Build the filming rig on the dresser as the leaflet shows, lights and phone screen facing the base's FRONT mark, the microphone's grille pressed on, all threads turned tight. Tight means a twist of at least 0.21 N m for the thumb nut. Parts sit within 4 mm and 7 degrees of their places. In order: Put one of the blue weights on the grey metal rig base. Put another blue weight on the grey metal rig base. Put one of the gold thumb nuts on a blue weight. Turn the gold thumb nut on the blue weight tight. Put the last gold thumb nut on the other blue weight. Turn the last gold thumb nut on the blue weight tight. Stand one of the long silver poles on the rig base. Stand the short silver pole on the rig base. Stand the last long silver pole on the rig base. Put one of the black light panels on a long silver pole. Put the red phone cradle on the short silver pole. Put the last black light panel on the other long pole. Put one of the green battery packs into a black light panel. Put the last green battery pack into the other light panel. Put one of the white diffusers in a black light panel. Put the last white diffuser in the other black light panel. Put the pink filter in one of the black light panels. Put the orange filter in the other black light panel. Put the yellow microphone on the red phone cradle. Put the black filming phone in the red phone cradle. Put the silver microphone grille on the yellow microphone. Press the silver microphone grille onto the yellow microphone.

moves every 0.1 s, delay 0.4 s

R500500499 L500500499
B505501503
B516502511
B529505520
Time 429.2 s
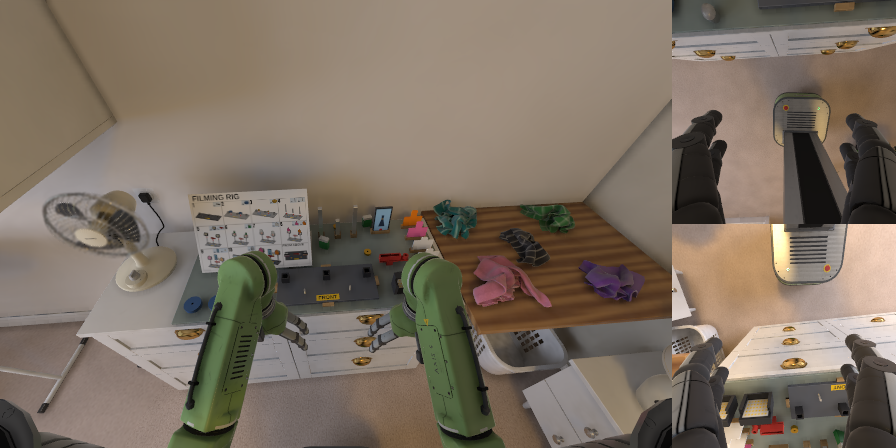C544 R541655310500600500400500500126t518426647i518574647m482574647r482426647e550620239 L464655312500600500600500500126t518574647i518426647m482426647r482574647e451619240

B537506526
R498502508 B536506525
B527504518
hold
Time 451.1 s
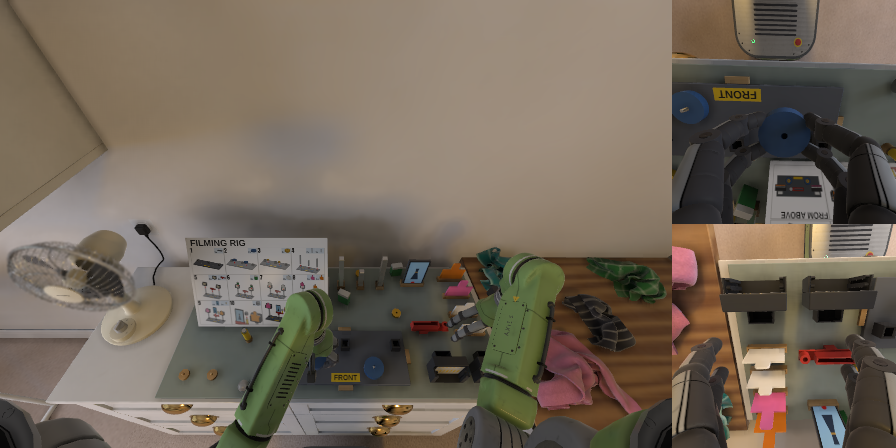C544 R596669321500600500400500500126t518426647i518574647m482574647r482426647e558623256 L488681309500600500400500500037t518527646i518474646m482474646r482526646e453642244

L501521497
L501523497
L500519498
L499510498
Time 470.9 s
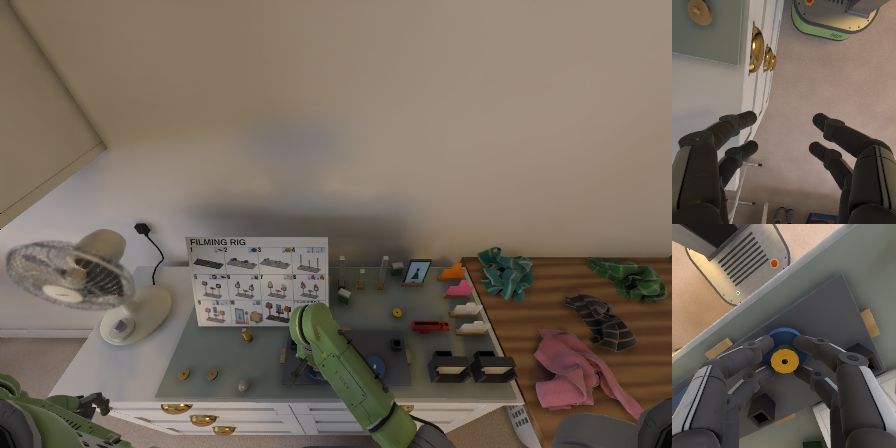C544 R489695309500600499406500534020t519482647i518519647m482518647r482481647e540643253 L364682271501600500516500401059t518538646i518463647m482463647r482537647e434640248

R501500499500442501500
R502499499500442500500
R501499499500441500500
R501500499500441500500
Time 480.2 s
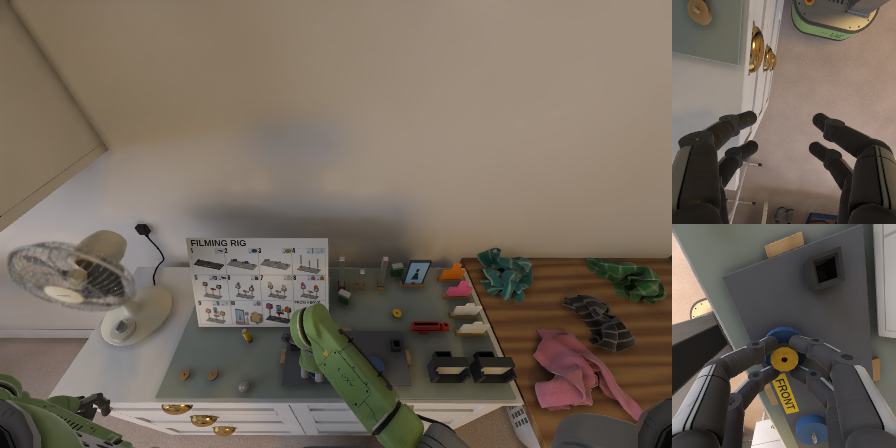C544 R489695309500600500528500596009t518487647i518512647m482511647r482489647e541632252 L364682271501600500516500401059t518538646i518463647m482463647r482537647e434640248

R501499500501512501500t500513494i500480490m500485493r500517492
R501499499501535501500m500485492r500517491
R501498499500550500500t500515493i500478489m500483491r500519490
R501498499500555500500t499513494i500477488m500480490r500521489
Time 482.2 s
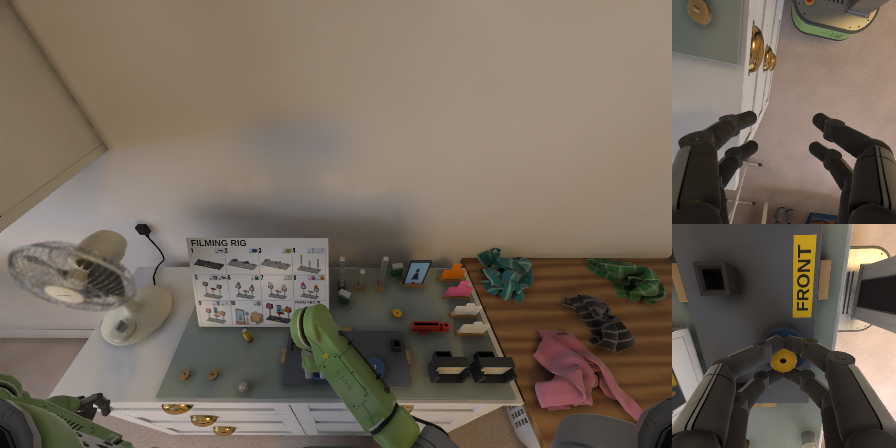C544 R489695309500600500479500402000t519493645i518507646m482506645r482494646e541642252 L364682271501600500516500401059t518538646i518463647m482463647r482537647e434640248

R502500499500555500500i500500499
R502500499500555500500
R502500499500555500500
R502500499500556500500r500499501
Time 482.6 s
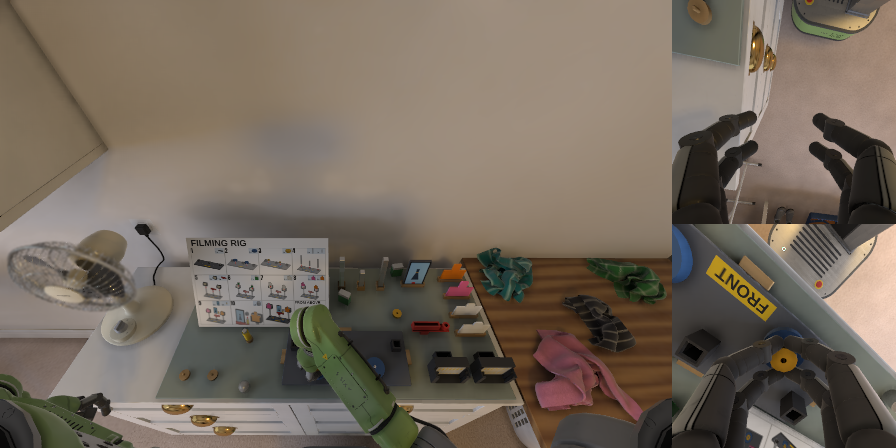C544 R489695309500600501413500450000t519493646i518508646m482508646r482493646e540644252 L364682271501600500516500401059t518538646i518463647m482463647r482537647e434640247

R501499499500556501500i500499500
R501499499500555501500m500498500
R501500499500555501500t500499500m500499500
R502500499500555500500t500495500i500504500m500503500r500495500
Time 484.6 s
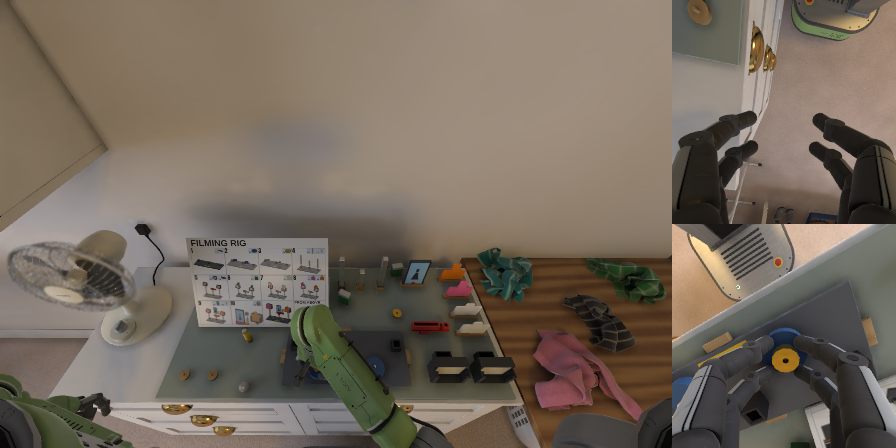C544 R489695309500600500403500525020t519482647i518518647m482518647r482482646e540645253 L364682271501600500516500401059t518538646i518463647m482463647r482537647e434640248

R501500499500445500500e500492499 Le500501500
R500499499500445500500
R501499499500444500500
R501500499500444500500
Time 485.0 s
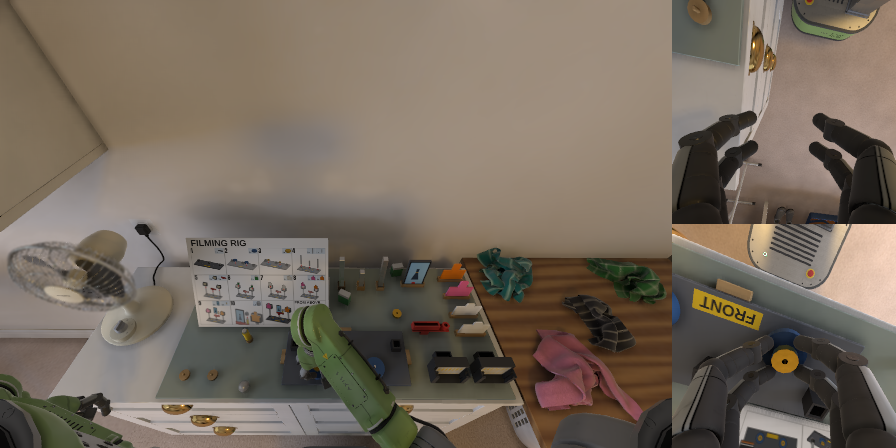C544 R489695309500600500417500444020t519482647i518518647m482518647r482482646e541644252 L364682271501600500516500401059t518538646i518463647m482463647r482537647e434640248

R501500500501445501500
R501499500501445501500
R501499499500444500500
R501500499500444500500
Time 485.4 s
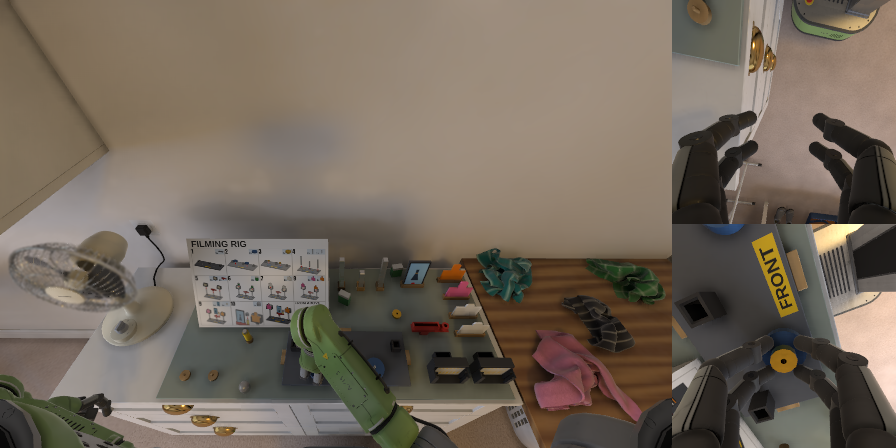C544 R489696309500600500486500401020t519482647i518518647m482518647r482482646e541642252 L364683271501600500516500401059t518538646i518463647m482463647r482537647e434641248

R500499499501445500500
R501499499501445500500
R501500499500444500500
R501500499500445500500
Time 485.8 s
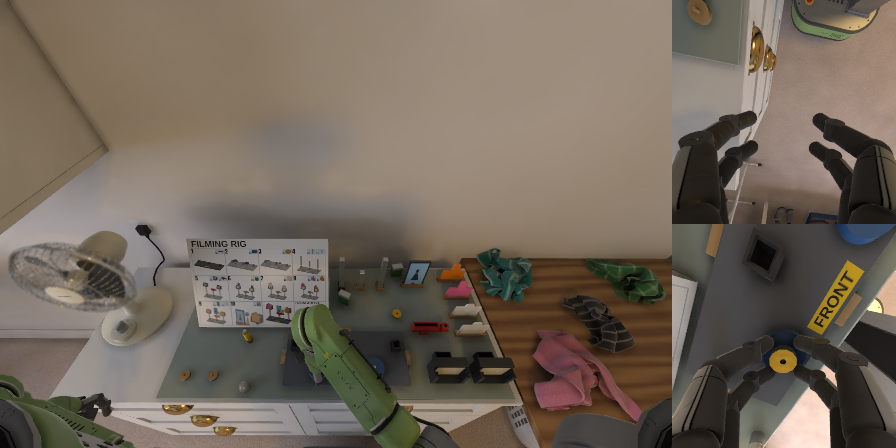C544 R489696309500600500565500424020t519482647i518518647m482518647r482482646e541640252 L364683271501600500516500401059t518538646i518463647m482463647r482537647e434641248

R501499499500445500500
R501499499500444501500
R501499499500444501500
R501500500501445500500t500505500i500495500m500494500r500505500
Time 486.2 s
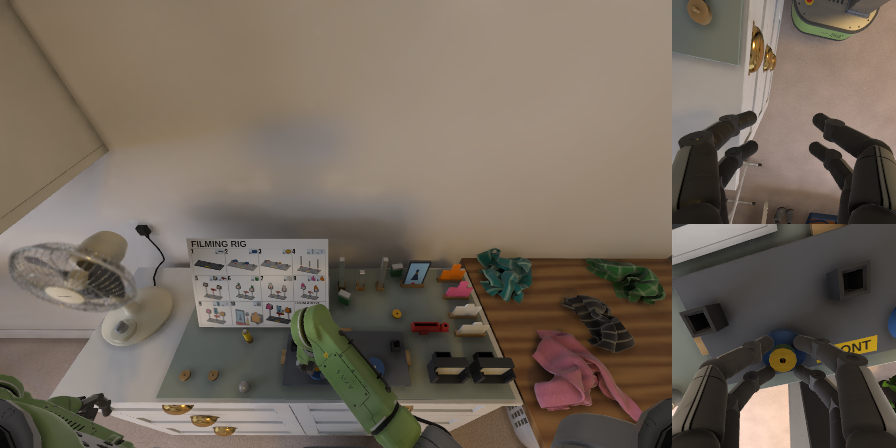C544 R489696309500600500600500498020t519482647i518518647m482518647r482482646e541637252 L364683271501600500516500401059t518538646i518463647m482463647r482537647e434641248

R501500500501445500500
R501499499500457500500t500505500i500495500m500494500r500505500
R501499499500479500500t500501500i500495500m500495500r500505500
Rt500503499i500496499m500496499r500503499
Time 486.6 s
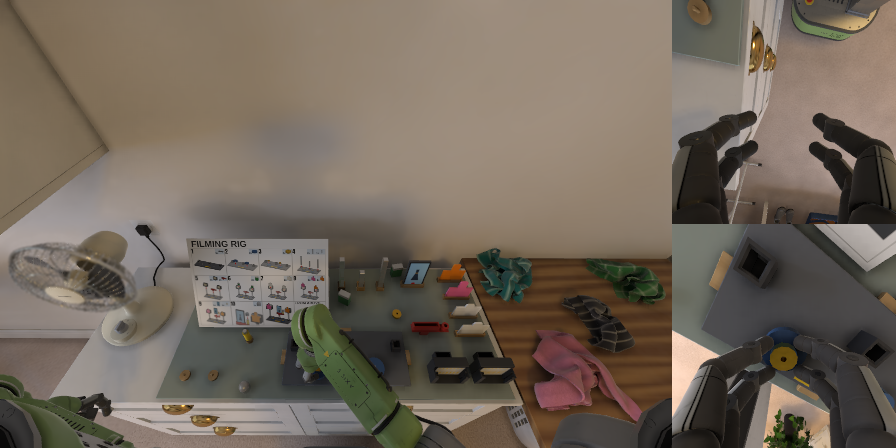C544 R489696309500600500568500573020t519482647i518518647m482518647r482482646e541635252 L364683271501600500516500401059t518538646i518463647m482463647r482537647e434641248

Rt500510495i500486493m500486493r500513494
Rt500512494i500483491m500484491r500515492
R501499499500513501500t500510496i500487494m500490495r500510495
R501498499500535500500t499511495i500484492m500488494r500512494
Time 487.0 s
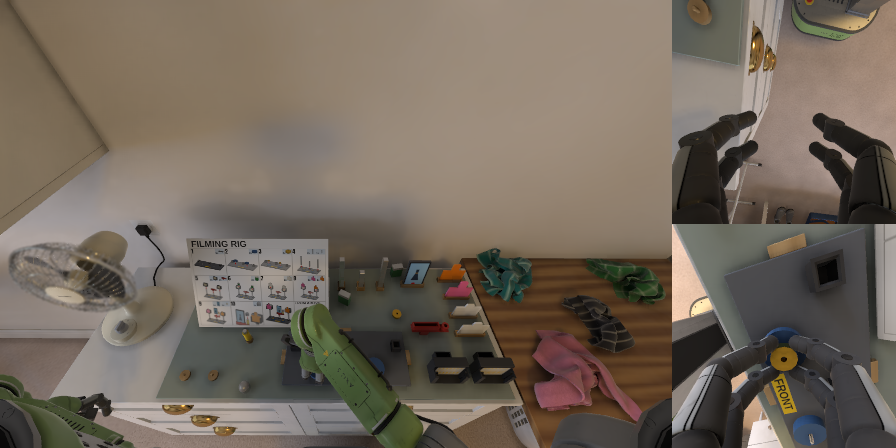C544 R489696309500600500525500597009t519487647i518512647m482511647r482488647e541634252 L364683271501600500516500401059t518538646i518463647m482463647r482537647e434641248

R501498499500550500500t499512494i500482490m500485492r500515492
R501498499500556500500t499512493i500480489m500482490r500518490
R501498499500557500500t499515492i500477487m500479488r500521488
R501498499500556500500t499517491i500475485m500476486r500524486
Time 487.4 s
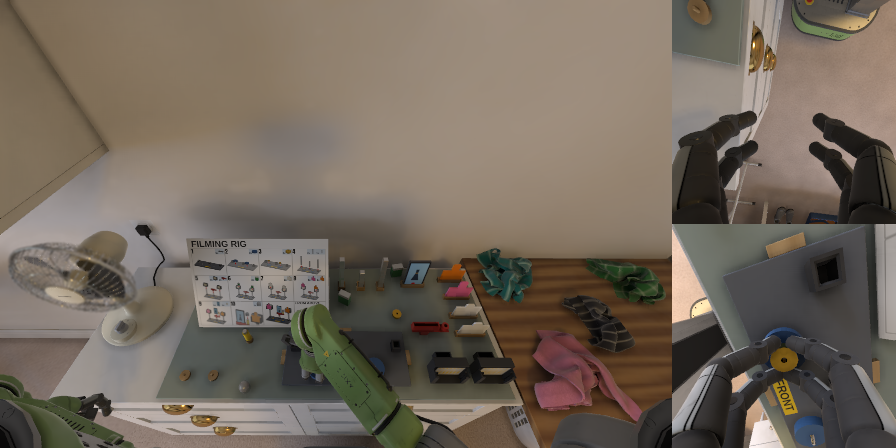C544 R489696309500600500539500592001t519492645i518509645m482505644r482493644e541635252 L364683271501600500516500401059t518538646i518463647m482463647r482537647e434641247

R501498498501555500500
R501497499501556500500t499514493i500478487m500477487r500524487
R501497499500556501500t499512494i500479488m500482489r500521489
R501497500500556500500t499511495i500481490m500483491r500519490
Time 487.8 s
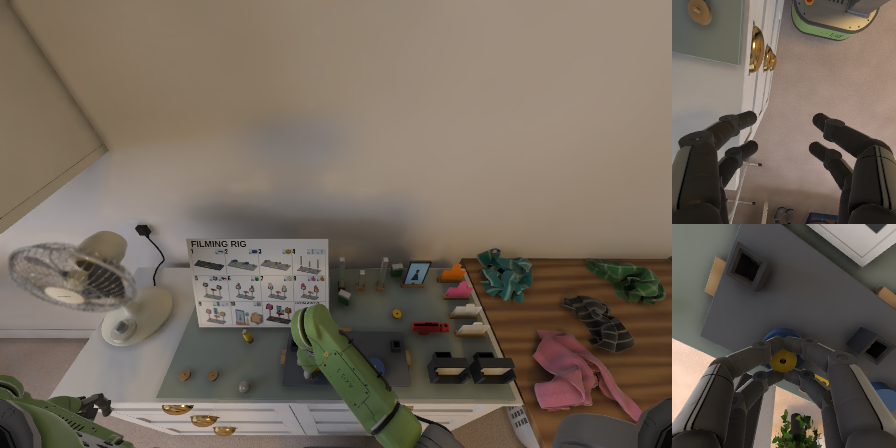C544 R489696309500600499594500533000t519495643i518505644m482504643r482494643e541637252 L364683271501600500516500401059t518538646i518463647m482463647r482537647e434641247

R501497500500556500500t499510495i500483491m500486492r500517491
R501498500500556500500t498508496i500486493m500488494r500514493
R502498500500556500500t498505498i500489495m500492496r500511496
R502498500500556500500t499503499i500492496m500495498r500508497
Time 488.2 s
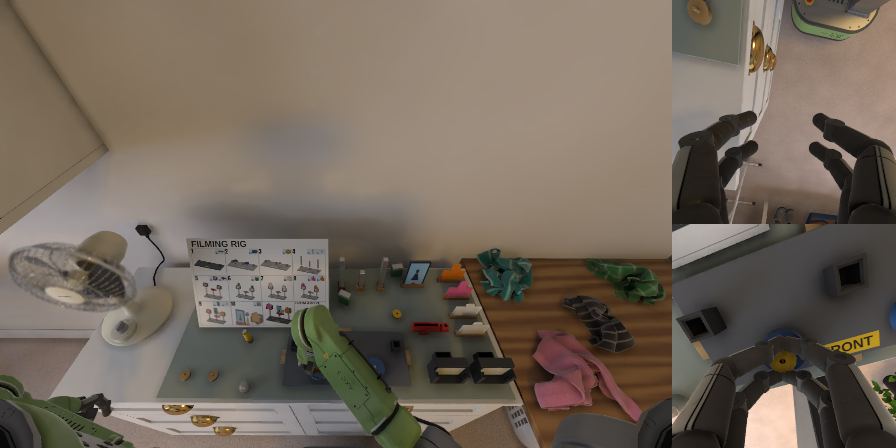C544 R489696309499600500588500452000t520496643i518505644m482501643r482495644e541640252 L364683271501600500516500401059t518538646i518463647m482463647r482537647e434641247

R502498500500556500500t499502500i500494498m500497499r500506498
R502499500500556500500t499501500i500496499m500499500r500503499
R503499499500556500500t499500500i500497499m500499500r500502500
R503499499499556500500t499499500i500498499m500501500r500501500
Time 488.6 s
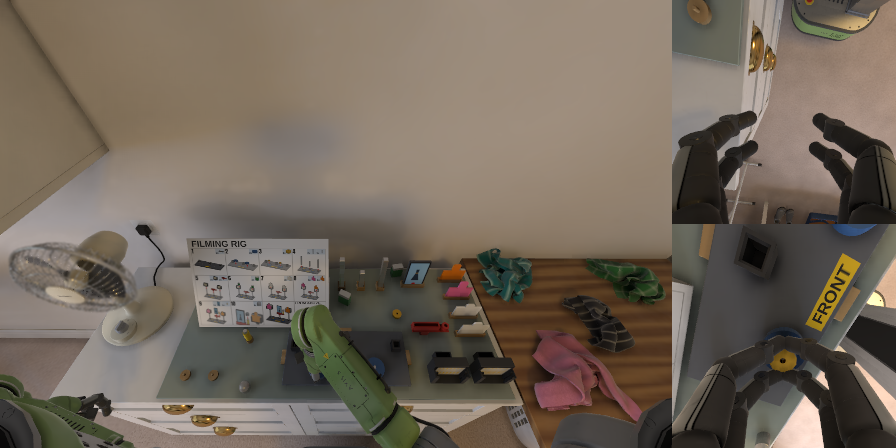C544 R489696309499600500522500402000t520495644i518506645m482503644r482494645e541642252 L364683271501600500516500401059t518538646i518463647m482463647r482537647e434641248

R503500499499556500500t499499500i500499499m500501500r500501500
R503499499500556499500t499499500m500501500r500499500
R502499498500556499500t499498501i500499500m500501501
R502500498499556500500i500499500r500498501
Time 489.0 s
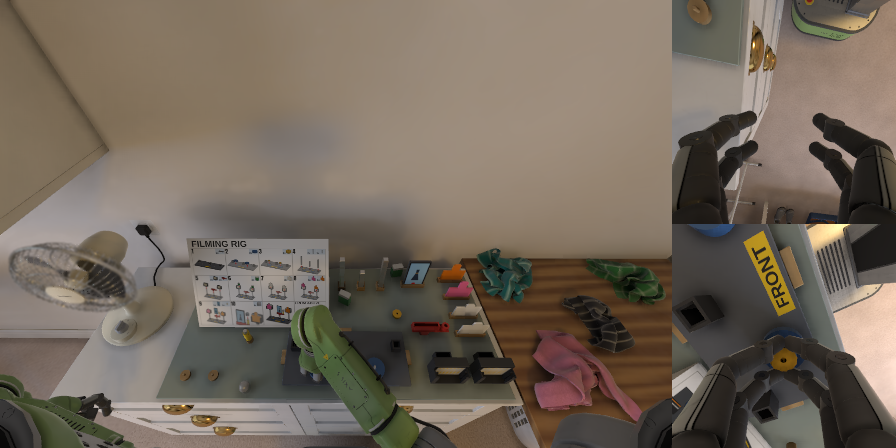C544 R489696309499600500442500419000t520494645i518507646m482505645r482494645e541644252 L364683271501600500516500401059t518538646i518463647m482463647r482537647e434641247

R502500498499556501500m500501501r500498501
R502500498500556500500r500498501
R501500498500556500500
R501500499499556500500i500500499m500501500
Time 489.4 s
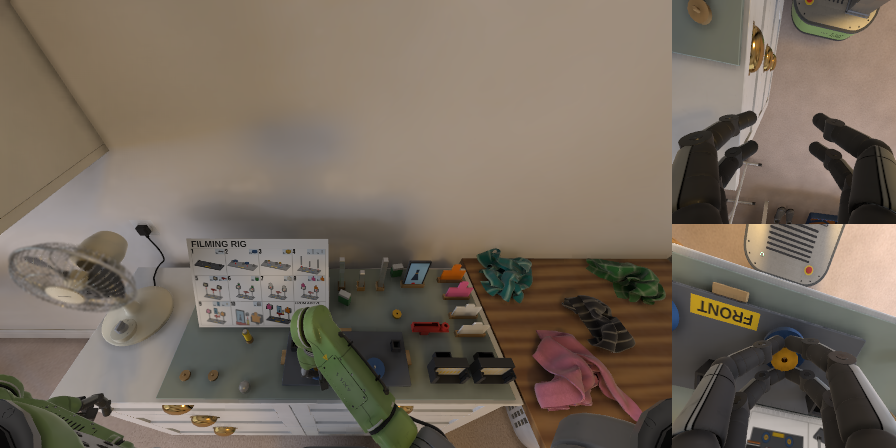C544 R489696309500600500400500490000t519493645i518508646m482506646r482495645e540645253 L364683271501600500516500401059t518538646i518463647m482463647r482537647e434641247

R501500499499556500500t499497501i500501500m500503501r500496501
R501500499500556500500t499491501i500508500m500509501r500490501
R502499499500543500500t499484501i500515501m500517501r500483501
R502499499500520500500t500485500i500517500m500517500r500483500
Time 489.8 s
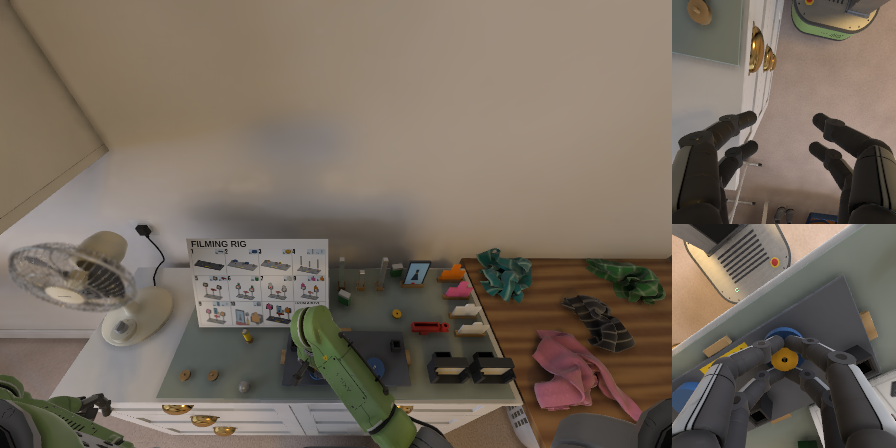C544 R489696309500600500427500568000t519493646i518508647m482507646r482494646e540647253 L364683271501600500516500401059t518538646i518463647m482463647r482537647e434641248

Rt500490500i500515500m500512500
Ri500507500r500494500
Ri500502500
R500500500500488500500
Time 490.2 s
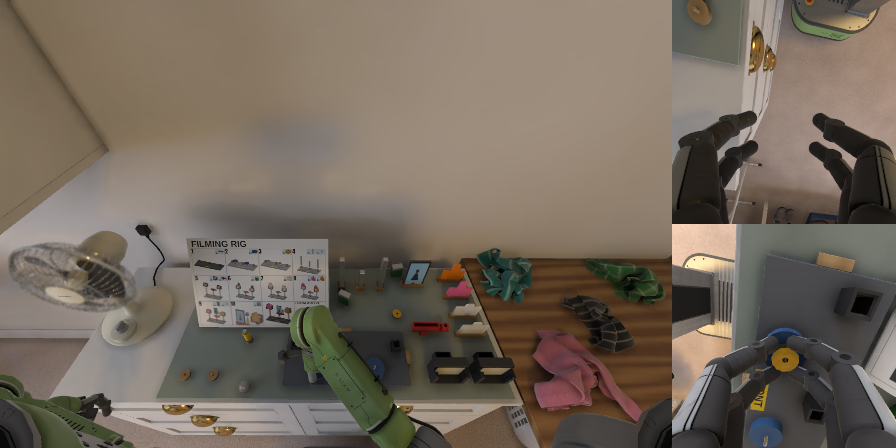C544 R489696309500600500488500599021t518481647i518517647m482518647r482483647e540647253 L364683271501600500516500401059t518538646i518463647m482463647r482537647e434641248

R500500500501465500500
R500500500501449501500
R500500499500445500500
R501500500500445500500
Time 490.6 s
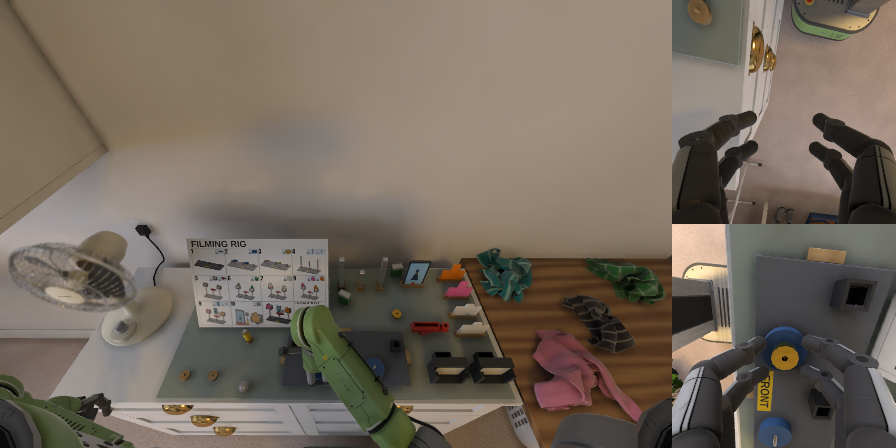C544 R489696309500600500487500599037t518474647i518527647m482526647r482474646e540647253 L364683271501600500516500401059t518538646i518463647m482463647r482537647e434641248

R501499501500444500500
R500499501501444500500
R500500501501445500500
R499500501500445500500
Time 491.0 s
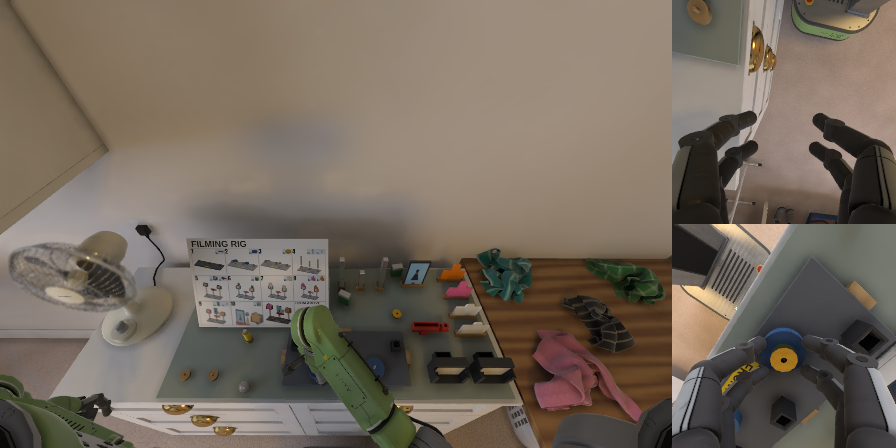C544 R489696309500600500423500564037t518474647i518527647m482526647r482474647e540646253 L364683271501600500516500401059t518538646i518463647m482463647r482537647e434641248

R498499501500444500500
R498499500500444500500
R498499498501445500500
R497499497501445500500
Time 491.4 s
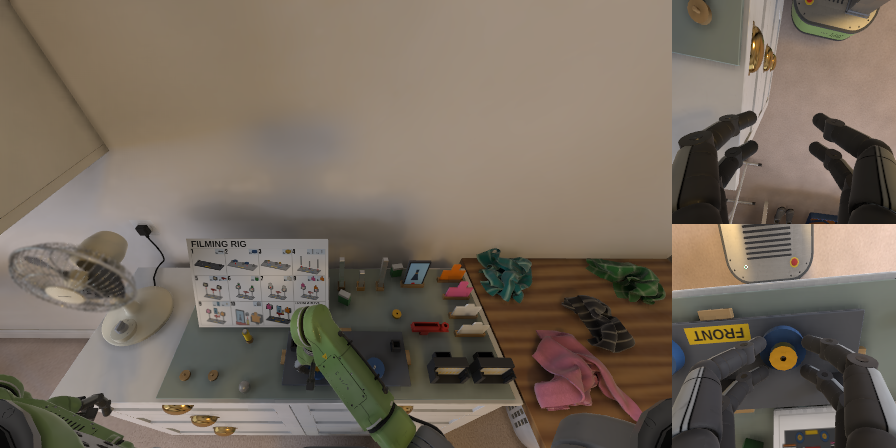C544 R488696310500600500403500475037t518474647i518527647m482526647r482474647e540645254 L364683271501600500516500401059t518538646i518463647m482463647r482537647e434641248

R497499497501444500500
R498500495500444500500
R499500494500445500500
R500499494501445500500
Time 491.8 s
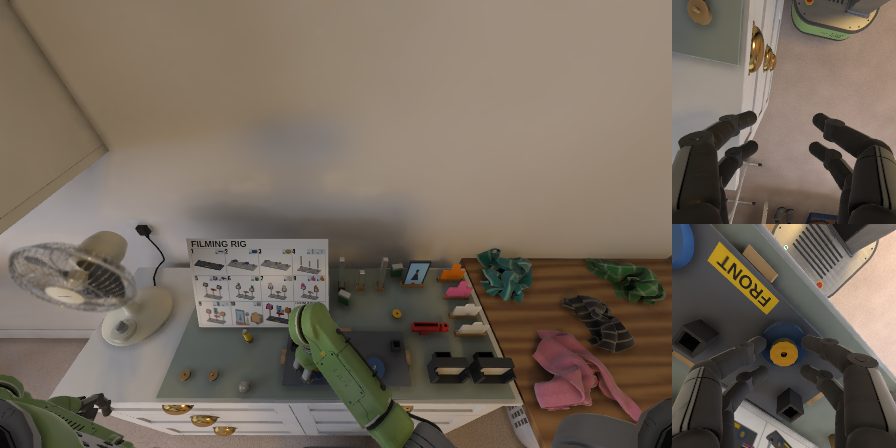C544 R487696310499600500454500411037t518474647i518527647m482526647r482474647e539644254 L364683271501600500516500401059t518538646i518463647m482463647r482537647e434641248

R501499493501445500500
R503499493500444500500
R504499493500444500500
R506500494501445500500
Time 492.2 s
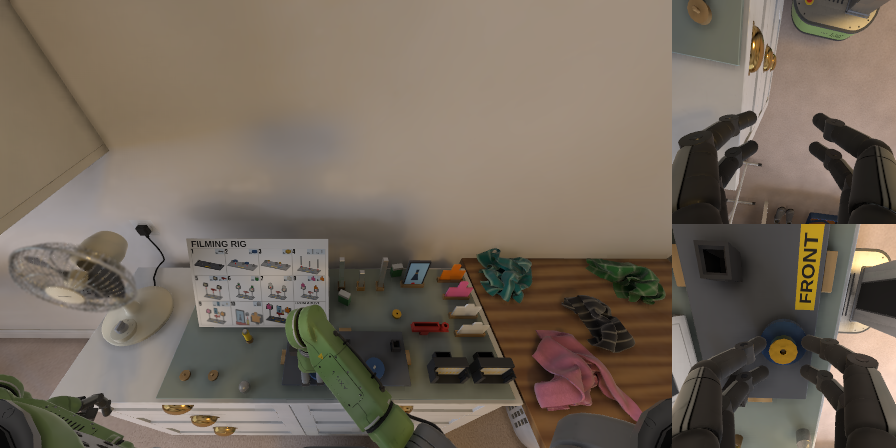C544 R486696308499600500526500403037t518474647i518527647m482526647r482474647e540642253 L364683271501600500516500401059t518538646i518463647m482463647r482537647e434641248

R508500495501445500500
R508499497500445500500t500506500i500495500m500495500r500505500
R509499499500444500500
R509500501500444500500t500506500i500495500m500495500r500505500
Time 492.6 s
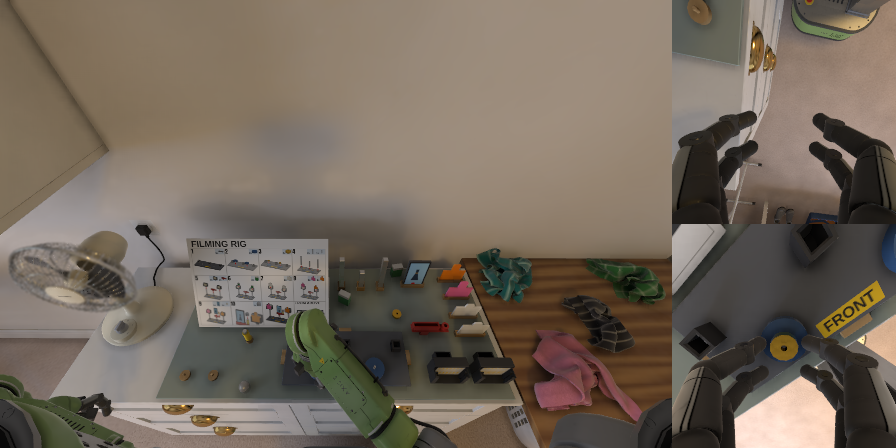C544 R487696306500600500590500455037t518474647i518527647m482526647r482474647e541640251 L364683271501600500516500401059t518538646i518463647m482463647r482537647e434641248

R508500504501445500500t500501500i500495500m500495500r500505500
R507500505501445500500i500495500m500495500r500505500
R506499506500444500500i500498500m500495500r500505500
R504499505500457500500i500500499m500495500r500505500
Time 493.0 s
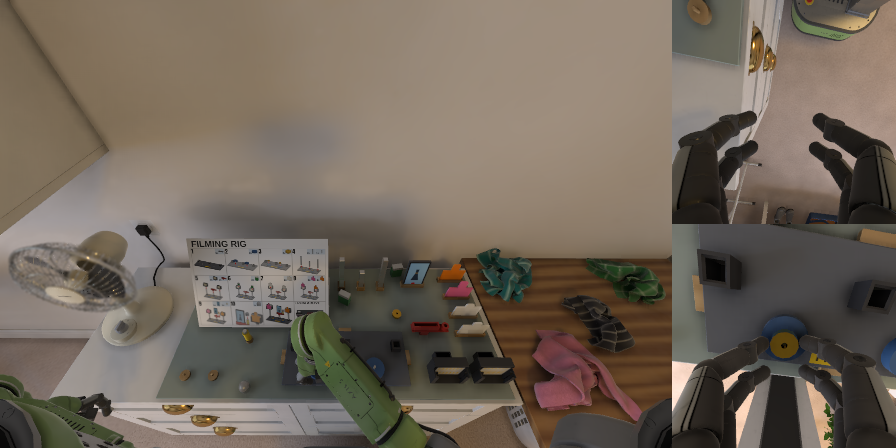C544 R490696305499600500588501547027t518479647i518522647m482522647r482479647e543638249 L364683271501600500516500401059t518538646i518463647m482463647r482537647e434641248

R502500502500479500500m500495500r500505500
R501500500m500495500r500505500
Rm500495500r500505500
Ri500500501m500495500r500505500
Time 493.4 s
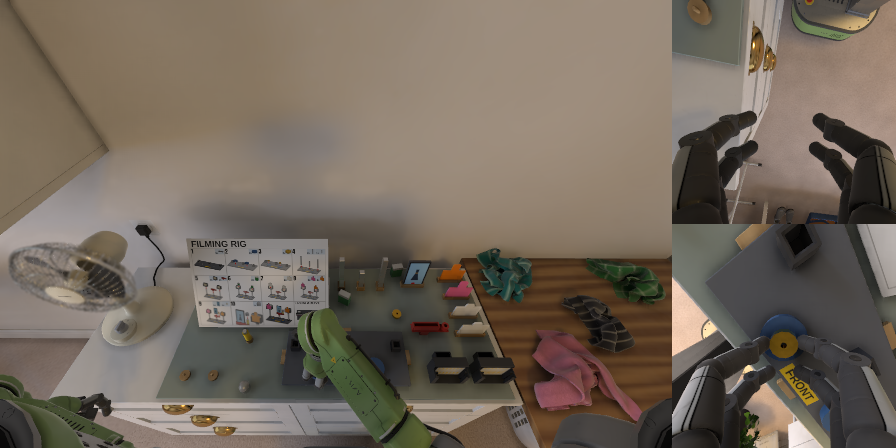C544 R493696308499600500537500593027t518478647i518521647m482517647r482484647e543636250 L364683271501600500516500401059t518538646i518463647m482463647r482537647e434641248

Rm500495500r500505500
Rm500495500r500505500
Rt500503499i500497499m500498499r500501499
Rt500514495i500481493m500484492r500516492
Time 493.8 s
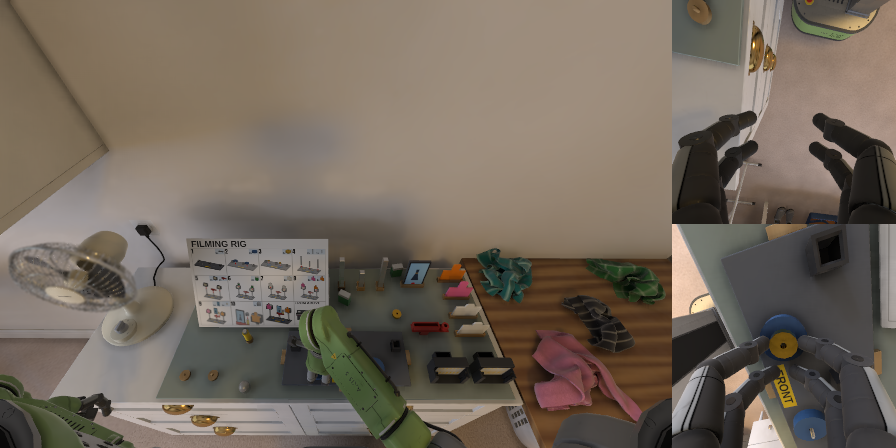C544 R493696308499600500527500596028t518478647i518522646m482511647r482489647e544636250 L364683271501600500516500401059t518538646i518463647m482463647r482537647e434641248

Rt500520492i500472488m500476485r500524485
Rt500520492m500477486
R500499497501513500500t500520492i500473488m500476486r500524486
R498499494500536500500t500521491i500472487m500475485r500525485
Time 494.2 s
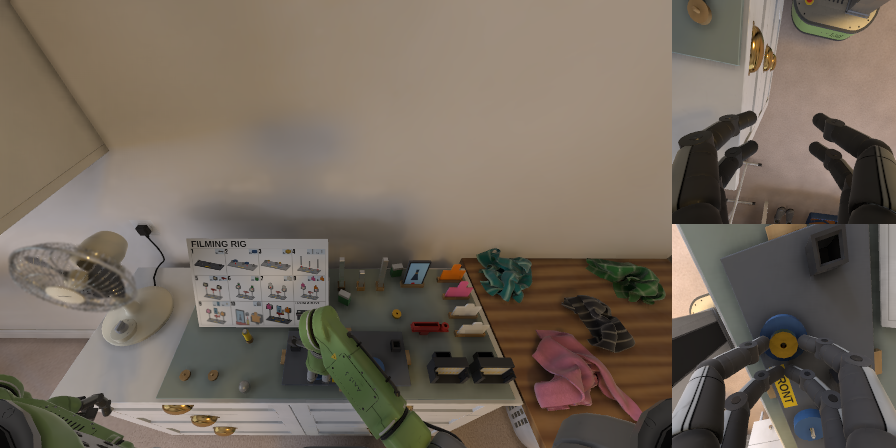C544 R493696308499600500527500596025t518479647i518521647m482506646r482494646e543636250 L364683271501600500516500401059t518538646i518463647m482463647r482537647e434641248

R496499493500552500500t500521491i500471487r500526485
R495499494500556500500t500520491r500525485
R494499495500557501500t500524489i500467483m500471481r500529481
R493499496500558501500t501527486i500462479m500467476r500533476
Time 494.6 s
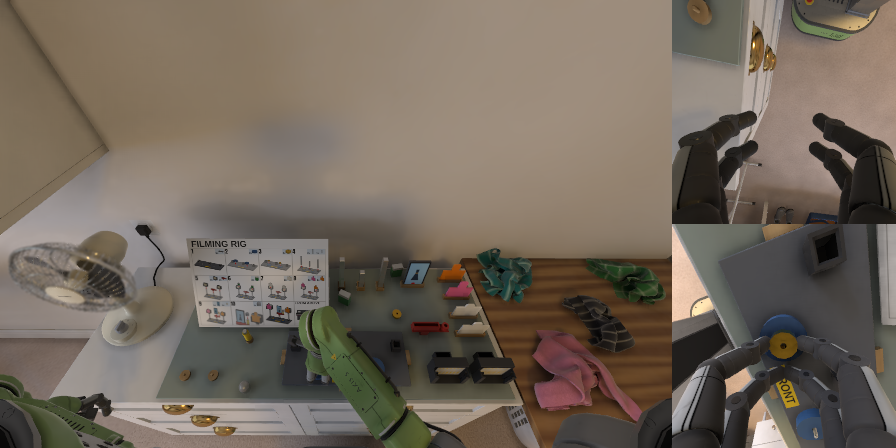C544 R492696307500600500542500591023t518481646i518520646m482505645r482495645e544637249 L364683271501600500516500401059t518538646i518463647m482463647r482537647e434641248

R492499498500558500500t501530484i500458475m500463472r500537472
R492499500500558500500t501533481i500454470m500460467r500540467
R493499502500557500500t500536478i500451465m500457462r500543462
R493498503500558501500
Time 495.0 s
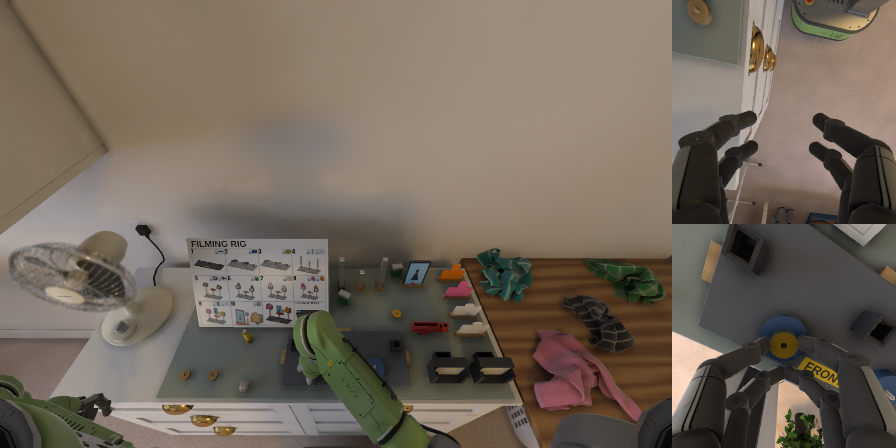C544 R490696305499600500596500529022t518481646i518520646m482505645r482495645e543639249 L364683271501600500516500401059t518538646i518463647m482463647r482537647e434641248

R495498505500558501500
R496498506500557500500
R497498507500558500500
R499498507500558500500
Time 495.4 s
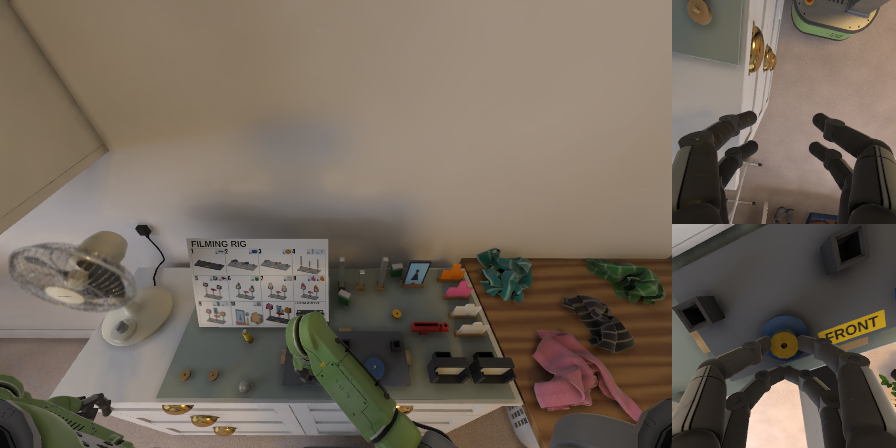C544 R486696306500600500584500445021t518482646i518520646m482505645r482496645e540641252 L364683271501600500516500401059t518538646i518463647m482463647r482537647e434641248

R501498507500558500500
R503498507500557500500
R504498507500557500500
R506498506500558500500
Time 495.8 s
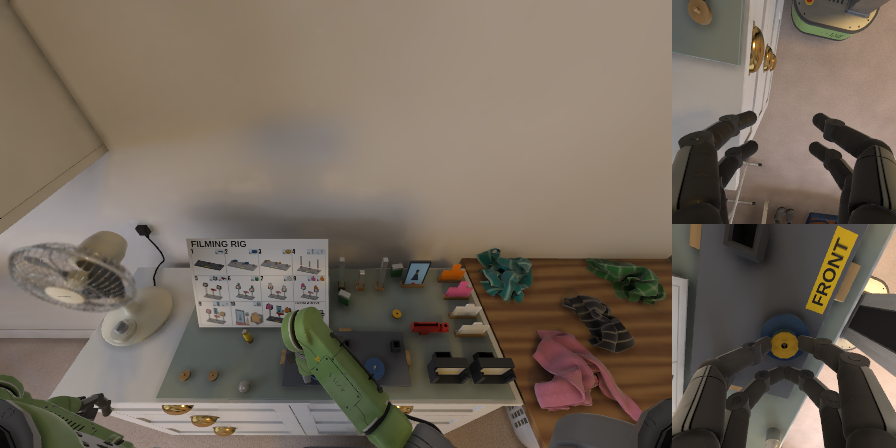C544 R484696309500600500512500401021t518482646i518520646m482505645r482496645e538643254 L364683271501600500516500401059t518538646i518463647m482463647r482537647e434641247

R507498504500558500500
R508498503500558500500t500533481i500453469m500459466r500541466
R507498501500544500500t501528486i500460477m500465475r500535475
R503498500500522500500t501531483i500457473m500462470r500538470
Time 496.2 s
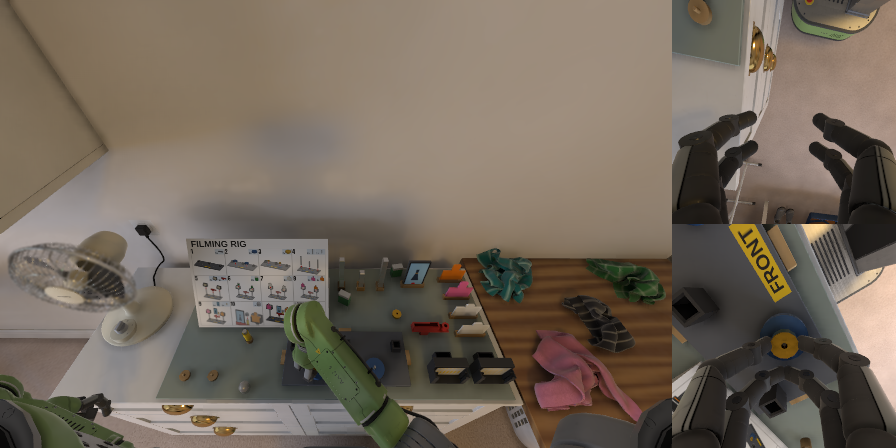C544 R486696312500600500424500435021t518482646i518520646m482505645r482496645e537644256 L364683271501600500516500401059t518538646i518463647m482463647r482537647e434641247

Rt501530484i500457474m500462471r500538471
Rt500531483i500457473m500462470r500538470
Rt500534480i500453468m500458465r500542465
R502498499500511500500t500536479i500451466m500457463r500543463
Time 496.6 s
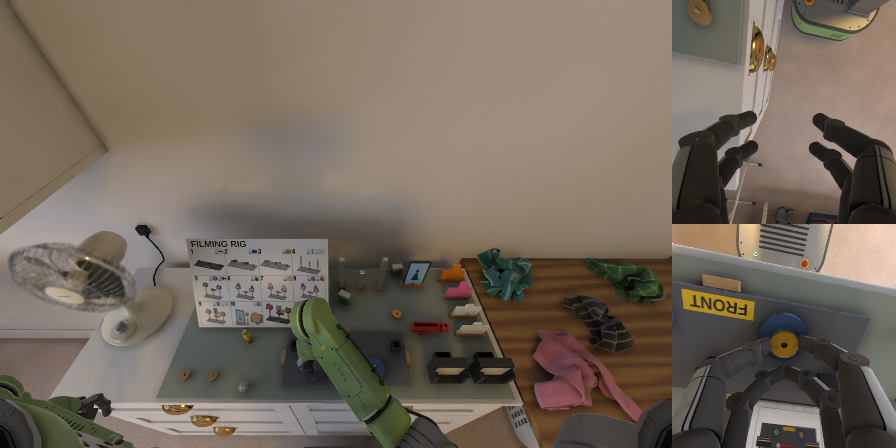C544 R488696313500600500401500490021t518482646i518519646m482505645r482496645e538645256 L364683271501600500516500401059t518538646i518463647m482463647r482537647e434641247

R505498498500532500500
R506498498500535500500
R503498499500520500500
hold
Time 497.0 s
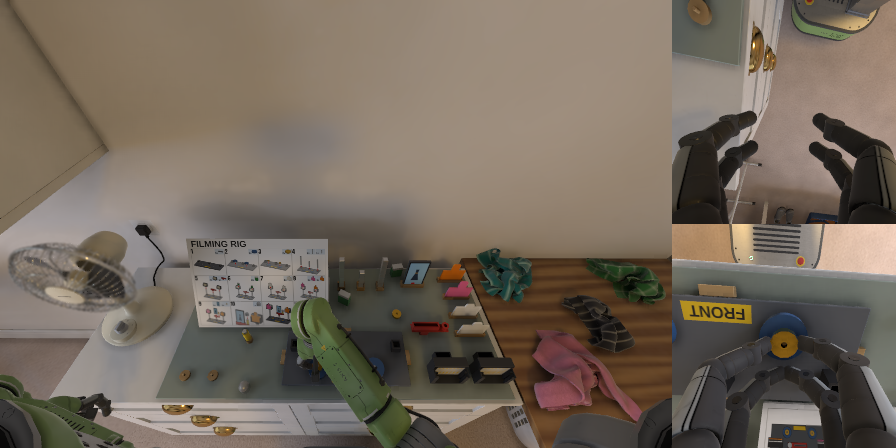C544 R488696314500600500400500494021t518482646i518519646m482505645r482496645e538645256 L364683271501600500516500401059t518538646i518463647m482463647r482537647e434641248

hold
hold
R502498499500511501500
R503498498500521501500
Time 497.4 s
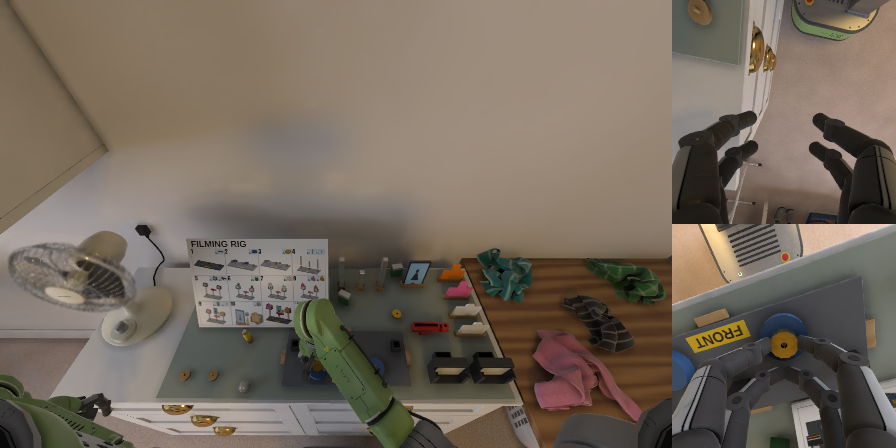C544 R490696313500600500405500531021t517482646i518519646m482505645r482496645e539646255 L364683271501600500516500401059t518538646i518463647m482463647r482537647e434641248

R502498499500516500500
R501498499
Rt502536478i499452466
hold
